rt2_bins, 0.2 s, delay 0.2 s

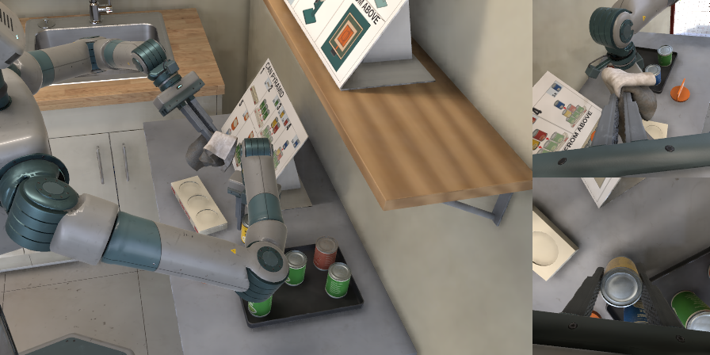R 587 -111 64, 0 -1 -100, 59 -80 1, 57. L 541 32 288, 37 -69 -62, -92 -34 -17, 9. Base. Camera 7 -1086 1225, 40 64 -65, 87 -49 6

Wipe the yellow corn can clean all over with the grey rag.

0 128 128 127 128 128 128 160 128 128 128 128 128 128 243 128 128 128
